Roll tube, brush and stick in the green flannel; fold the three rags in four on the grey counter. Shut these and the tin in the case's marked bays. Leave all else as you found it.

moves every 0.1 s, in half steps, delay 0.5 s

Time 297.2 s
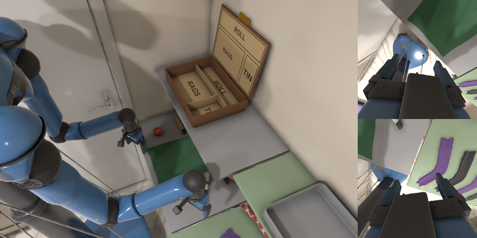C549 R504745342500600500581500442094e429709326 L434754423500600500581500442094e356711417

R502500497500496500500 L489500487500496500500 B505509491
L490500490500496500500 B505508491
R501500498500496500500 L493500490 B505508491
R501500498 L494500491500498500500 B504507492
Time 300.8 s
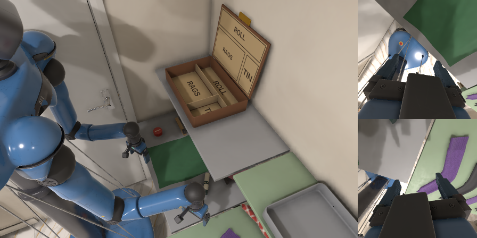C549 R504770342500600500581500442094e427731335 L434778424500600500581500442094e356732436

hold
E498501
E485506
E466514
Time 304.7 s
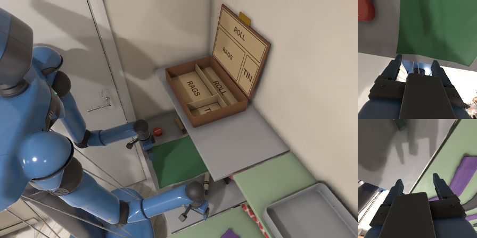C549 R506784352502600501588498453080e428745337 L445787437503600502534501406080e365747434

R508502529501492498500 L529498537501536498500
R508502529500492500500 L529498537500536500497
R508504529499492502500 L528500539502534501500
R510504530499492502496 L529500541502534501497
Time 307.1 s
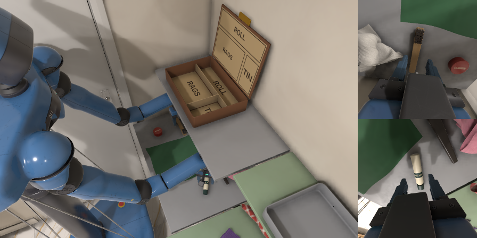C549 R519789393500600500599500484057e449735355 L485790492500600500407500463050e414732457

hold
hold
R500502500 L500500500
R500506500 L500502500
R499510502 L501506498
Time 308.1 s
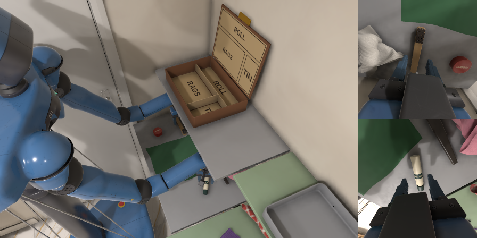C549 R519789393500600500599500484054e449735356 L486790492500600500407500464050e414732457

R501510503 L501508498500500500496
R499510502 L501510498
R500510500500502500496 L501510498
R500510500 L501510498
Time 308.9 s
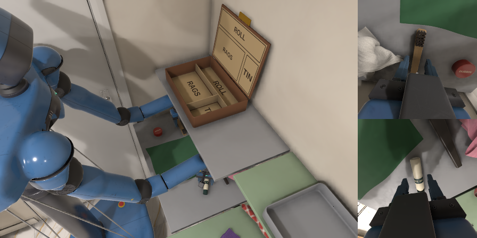C549 R519794394500600500599500484047e449735356 L486794492500600500407500464043e414732456

L500510500
L500510500
R498502499 L500510500
L500510500
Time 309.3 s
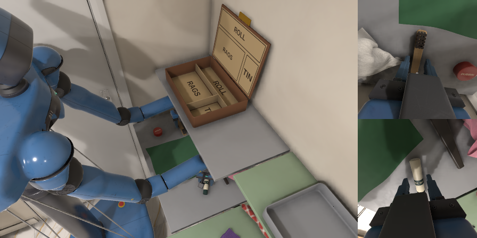C549 R520796394500600500599500483047e449735356 L486796491500600500407500464040e414732456

L500510500
L500500500
hold
hold
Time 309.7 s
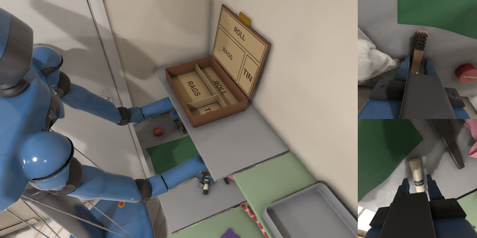C549 R520797394500600500599500483047e449735356 L487799491500600500407500464040e415732457

hold
hold
hold
R500502500500500500497 L500498500500500500497
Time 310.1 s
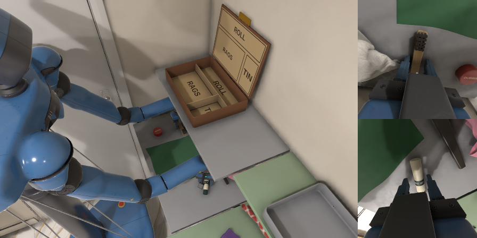C549 R519797394500600500599500483047e449735356 L486799491500600500407500464040e415731457

hold
R500502500500502500500
R500502500 L498498499
R500502500500500500497 L498498499500498500497
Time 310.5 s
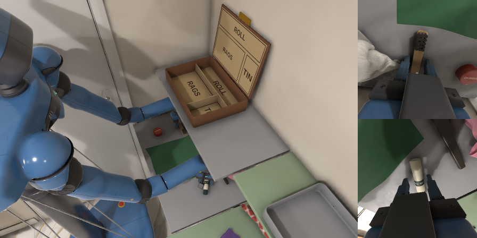C549 R519797394500600500599500483047e449735356 L487800491500600500407500464040e415732457

L500498500
R500498500500500500497 L500498500500500500497
hold
R500500500500500500497 L500500500500500500497
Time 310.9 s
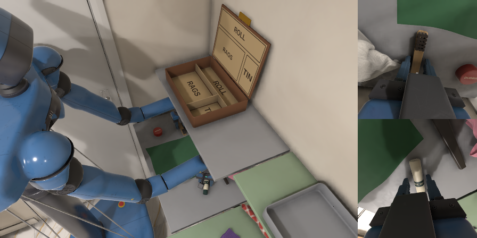C549 R519798394500600500598500483044e449735356 L487799491500600500407500464037e415732457

hold
R500500500500500500497 L500500500500500500497
hold
R500498500500500500497 L500498500500500500497
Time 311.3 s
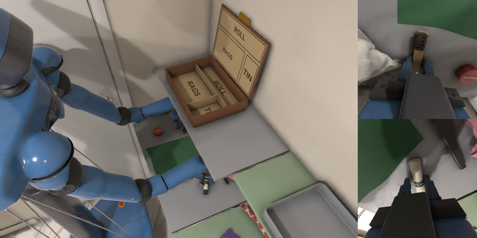C549 R519798394500600500598500483039e449735356 L486799491500600500407500464031e415732457

hold
R500500500500500500497 L500498500500500500497
R498500499
R498500499500500500497 L498500499
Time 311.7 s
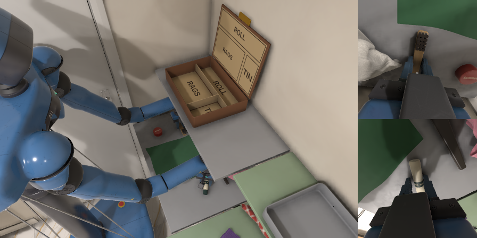C549 R520798394500600500599500483033e449734356 L487799491500600500407500463025e415732457

L498500499500500500497
R500498500500500500497
R498494499 L499494497
R496482499500496500500 L499476491
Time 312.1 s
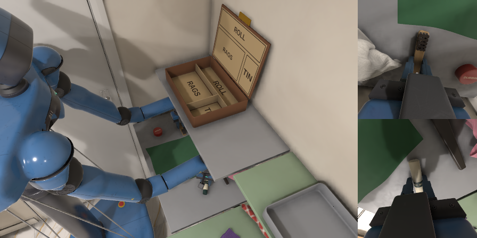C549 R520798394500600500598500483027e449734356 L487799491500600500407500463022e415732457

R491474496500490500497 L499466480
R484476496500486500500 L499470465
R482480495500484500500 L498480450500502500500
R482486495500484500500 L502486441
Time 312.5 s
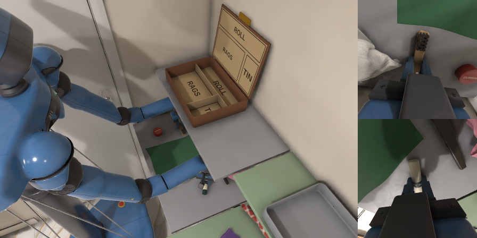C549 R519798394500600500598500483023e449734356 L486799491500600500407500463021e415732457

R482490495500484500500 L505490431
R482492497500486500500 L507494426
R482494497500486500500 L509496422
R482494497500484500500 L509496422
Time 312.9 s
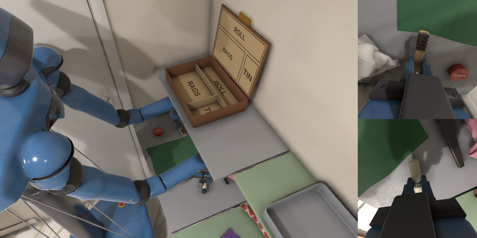C549 R517793393500600500600500491023e447736355 L486793486500600500407500464021e413733454

R482496497500484500500 L508496424
R482498497500484500500 L508500424
R483496500500484500500 L509502422
R483496500500484500500 L509504422
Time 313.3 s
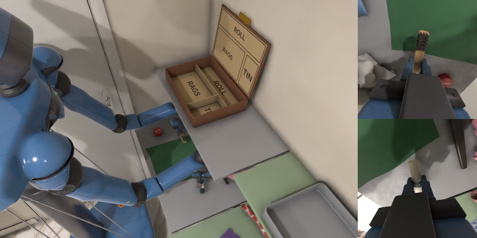C549 R513791392500600500600500502023e444738354 L487791470500600500407500464021e411736448

R483498500500482500500 L508506424
R483500500500482500500 L510510429
R482498502500484500500 L511512438
R482498502499486502500 L511514455
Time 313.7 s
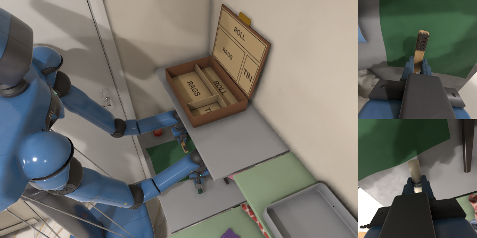C549 R509790392500600500599500515023e440739352 L490791453500600500407500464021e410737441

R484500502499488502500 L510518469
R487500506500492500500 L507522483
R492498505500496500500 L501522492
R497498503500498500500
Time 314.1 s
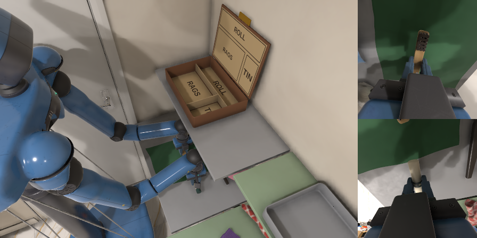C549 R506790392501600500596499528023e437741351 L492793437500600500407500464021e411737436

L501502498
hold
hold
L498500499500500500514
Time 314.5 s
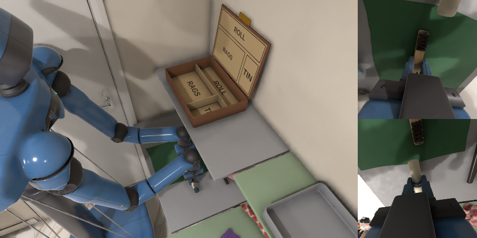C549 R502790393500600500594500535023e435742351 L494797431500600500407500464021e413736433

hold
L499498502
hold
hold
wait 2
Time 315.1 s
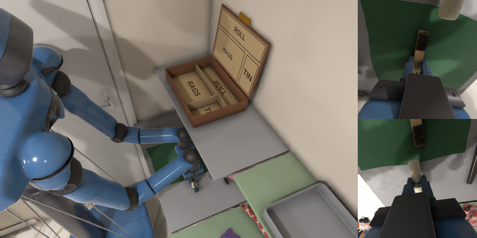C549 R502790393500600500593500536023e435742351 L493798430500600500407500464021e414736433

hold
R497500501 L499480502
R493500506 L498462506
R489498517501498498500 L493464517
R485498528 L490476532
R479498543500500500500 L486486553500498500500
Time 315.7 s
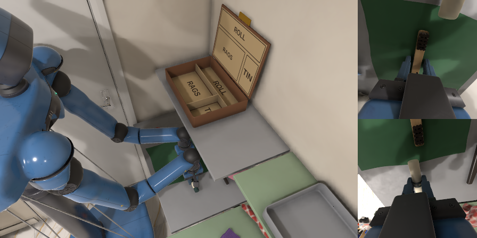C549 R502790393500600500593500536023e435742351 L494798431500600500407500464035e414736433

R475498559 L484490569
R471500570 L480494580
R469500574 L480496585
R471500570 L483498583
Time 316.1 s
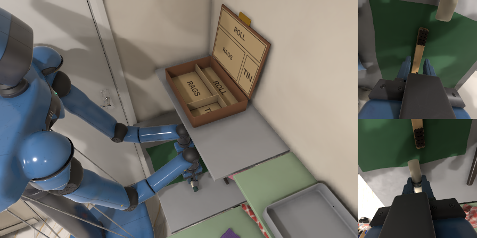C549 R501790395500600500593500536023e435742351 L493792432500600500407500464035e413736434

R473500569 L484498580
R473504569 L487500578
R473506569 L488500575
R478510556 L490500558
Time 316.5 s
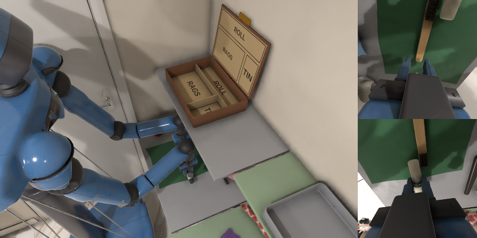C549 R496790407500600500593500536023e434741356 L489790446500600500407500463035e410738438

R485514539 L492498538
R491520524 L495498519
R496522511 L497498507
R499514504
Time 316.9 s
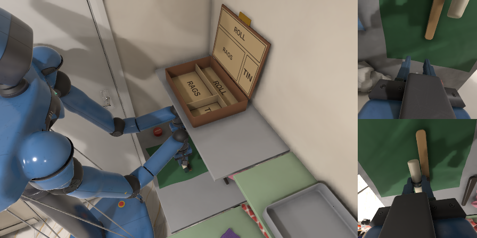C549 R489790423500600500593500536023e435738364 L486790464500600500407500463035e409738445

hold
hold
hold
hold
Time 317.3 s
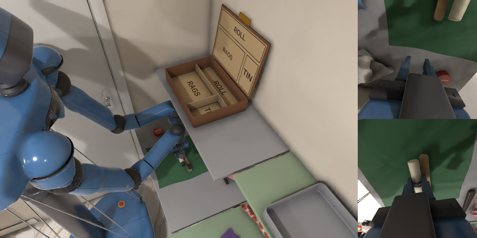C549 R486794432500600500593500536023e436735369 L484790474500600500407500463035e409737448

R500502500
R500504500
R502504501
L500500500
hold
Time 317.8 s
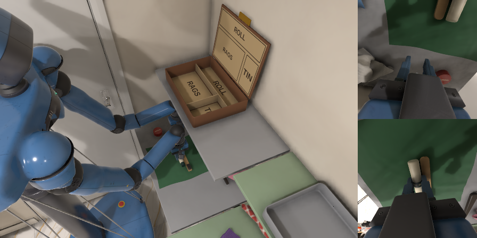C549 R486796433500600500593500536023e436735370 L484790474500600500407500463035e409737448

hold
R498500499500500500510
hold
hold
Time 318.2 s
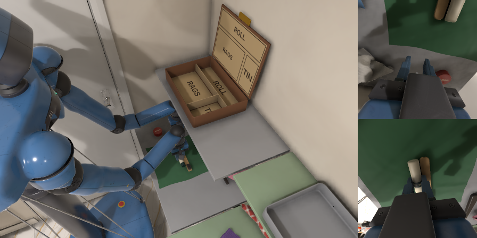C549 R486797433500600500593500536023e436735370 L484790474500600500407500463035e409737448

hold
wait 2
R500478500499502502500
R503460499
R513466494501500498500
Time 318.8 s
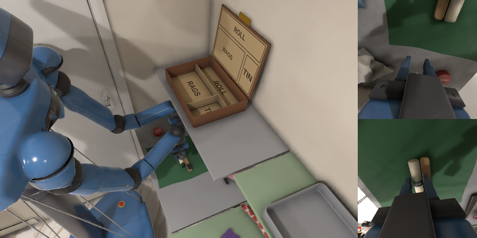C549 R486797433500600500593500536033e436735370 L484790474500600500407500463035e409737448

R527482487502500494500
R545492477503500493500
R565496470503500493503
R578498464503500493500
R585498462504500491500
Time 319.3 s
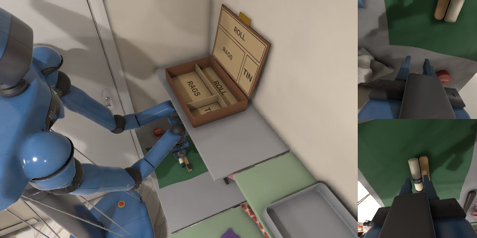C549 R486792433500600500593500535033e437735370 L484790474500600500407500463035e409737448

R583498464504500491500
R580498467502500490500
R574500469501500492500
R570502469503500493500
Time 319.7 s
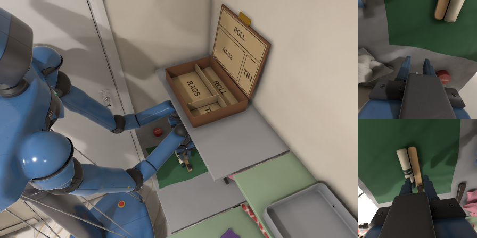C549 R496790428504600502593495536033e439735368 L484790474500600500407500463035e409737448

R569506471503500493500
R567508472503500493500
R561506475502500494500
R554506478502500494500
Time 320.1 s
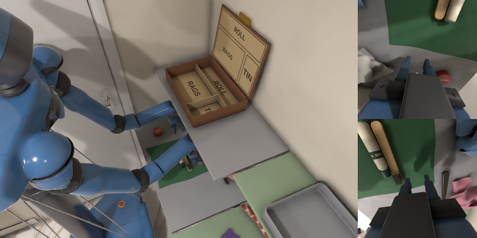C549 R514790420511599504593488536036e447732366 L484790474500600500407500463035e409737448

R539506483
R526504489501500496500
R513500494
hold
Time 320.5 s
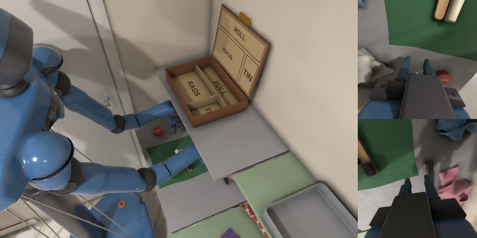C549 R530791414516599506592483535036e454728365 L484790474500600500407500463035e409737448

hold
hold
R498500512
R492502525
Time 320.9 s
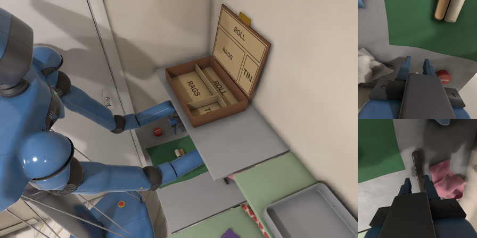C549 R539792410519598508591480535036e460724365 L484790474500600500407500463035e409737448

R490502532497500501500
R490504537
R493506536499500502500
R492510531
